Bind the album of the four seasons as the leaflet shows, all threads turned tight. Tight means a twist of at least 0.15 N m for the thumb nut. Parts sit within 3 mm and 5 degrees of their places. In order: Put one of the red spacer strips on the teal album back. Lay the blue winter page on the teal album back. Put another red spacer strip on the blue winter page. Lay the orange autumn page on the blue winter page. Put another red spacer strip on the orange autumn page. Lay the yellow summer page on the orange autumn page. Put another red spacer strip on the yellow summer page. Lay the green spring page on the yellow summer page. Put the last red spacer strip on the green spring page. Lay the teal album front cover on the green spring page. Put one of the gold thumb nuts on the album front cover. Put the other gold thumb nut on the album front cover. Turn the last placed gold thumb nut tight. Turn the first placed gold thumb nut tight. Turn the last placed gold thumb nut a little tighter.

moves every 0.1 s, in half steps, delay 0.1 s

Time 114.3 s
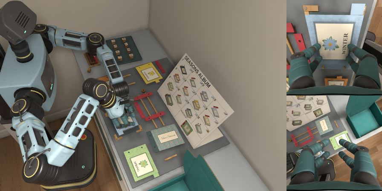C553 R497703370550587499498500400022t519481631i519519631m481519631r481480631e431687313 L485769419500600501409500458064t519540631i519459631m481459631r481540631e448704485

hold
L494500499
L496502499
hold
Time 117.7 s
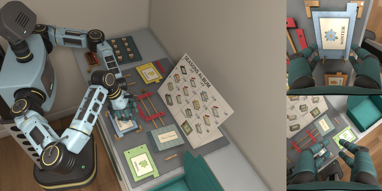C553 R499712384545588488474500403022t519481631i519519631m481519631r481481631e445684324 L483765423500600500409501458080t519548631i519452631m481452631r481548631e448702492

R518592624503558505500e580496632 L433468621e470476631
R517596620503556505500e566502638 L430476625
R518598616504556503500e554518639 L430482625
R516602613505554503500 L432488627
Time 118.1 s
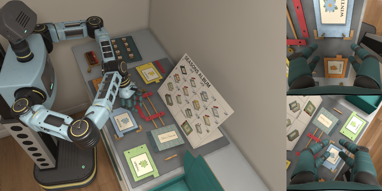C553 R503728405535590475443499418022t519481631i519519631m481519631r481481631e460684346 L473758443501600500409501458080t519548631i519452631m481452631r481548631e444697514

R517606611505552503500 L432494625
R516604603508548502500 L435500620500500502500
R516600593506544501500 L440504608
R512586574506536499500 L450512588
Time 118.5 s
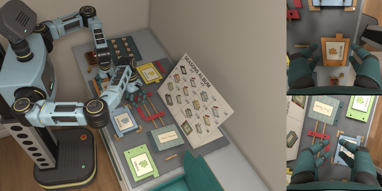C553 R506746424523592467420499441022t519481631i519519631m481519631r481481631e466692371 L461756465501600500409501458080t519548631i519452631m481452631r481548631e431696535

R508572551506526499500 L464520560
R505550527504514499500 L479522535
hold
R500510500
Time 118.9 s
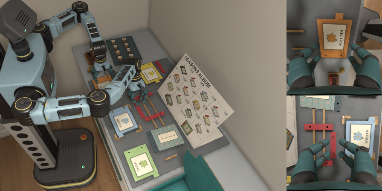C553 R508760435516593466410499456022t519481631i519519631m481519631r481481631e465699386 L454759478501600499409500458080t519548631i519452631m481452631r481548631e419697545

hold
hold
hold
hold
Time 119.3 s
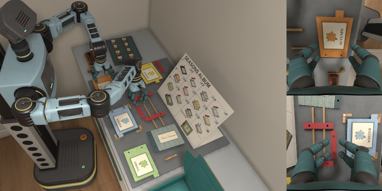C553 R508761436516593466410500457022t519481631i519519631m481519631r481481631e465700386 L454760478500600500409500458080t519548631i519452631m481452631r481548631e419698546

hold
R501498496 L499500494
hold
R499498496
R499498496
hold
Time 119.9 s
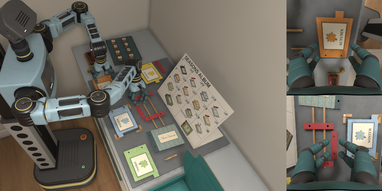C553 R508761436516593466410500456022t519481631i519519631m481519631r481481631e465700386 L454760478500600500409500458080t519548631i519452631m481452631r481548631e419698545

hold
R498520498
R498542498
R498564498
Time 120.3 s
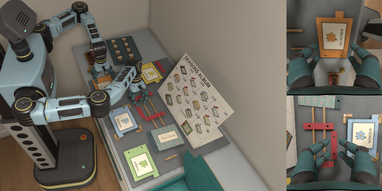C553 R508763435516593466410500456022t519481631i519519631m481519631r481481631e465700386 L454760478500600500409500458080t519548631i519452631m481452631r481548631e419698545

R498572498
R498564498
R498552498
R498530498
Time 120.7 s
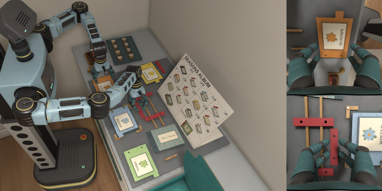C553 R509774435516593466410500457022t519481631i519519631m481519631r481481631e464706388 L454760478500600500409500458080t519548631i519452631m481452631r481548631e419698545

hold
hold
hold
Rt500506500i500495500m500495500r500504500
hold
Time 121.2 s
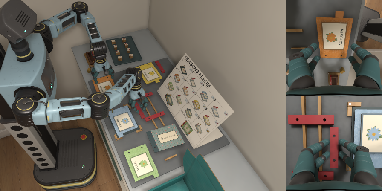C553 R509777435516593466410500456022t519481631i519519631m481519631r481481631e463708389 L454760478500600500409500458080t519548631i519452631m481452631r481548631e419698545

Rt500506500i500495500r500504500
Rt500506500i500494500m500495500r500504500
Rt500506500i500495500m500495500r500504500
Rt500506500i500495500m500495500r500504500
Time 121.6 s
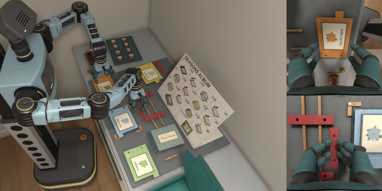C553 R509777435516593466410500456008t519489631i519513631m481514631r481486631e463708389 L454760478500600500409500458080t519548631i519452631m481452631r481548631e419698545

Rt500506500i500494500m500495500r500505500
Ri500495500m500495500r500505500
Rt500501500m500499500r500501500
R498496498t500504497i500495497m500494497r500506497
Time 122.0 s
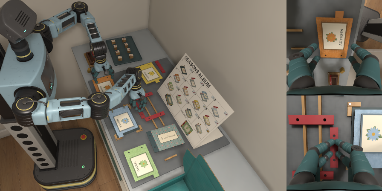C553 R509777435516593466410500456000t519494632i519508632m481511632r481488632e463708389 L454760478500600500409500458080t519548631i519452631m481452631r481548631e419698545

R499492496t500503497m500495497r500505497
R498480498t500503498
R498470498t500503499i500496498r500505498
R498464498
R498464498
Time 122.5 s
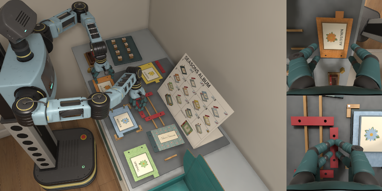C553 R509774435516593466410500456000t519495631i519507631m481511631r481488631e464706388 L454760478500600500409500458080t519548631i519452631m481452631r481548631e419698545

R498476498
hold
R498496498
hold
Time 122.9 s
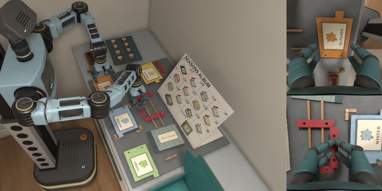C553 R509770435516593466410500456000t519495631i519508631m481511631r481488631e464704387 L454760478500600500409500458080t519548631i519452631m481452631r481548631e419698545

Rt500502499i500497498
R496494497
R496476497
R493458496500494500500
R480452490500474500500i500496499
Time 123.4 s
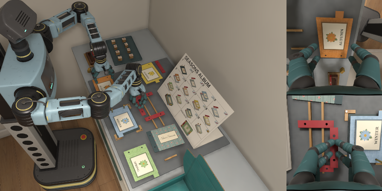C553 R509768435516593466410500456000t519495631i519508630m481511631r481488631e464703387 L454760478500600500409500458080t519548631i519452631m481452631r481548631e419698545

R463460482500450500500
R450472476502428500500
R442480472502416500500
R438486471500412500500
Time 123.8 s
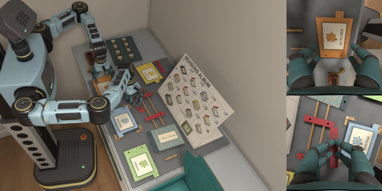C553 R503761433527593473428501431000t519495631i519508631m481511631r481488631e466699377 L454760478500600500409500458080t519548631i519452631m481452631r481548631e419698545

R436490471500410500500
R436494471500410502500
R436496471500410502500
R438498471500410502500
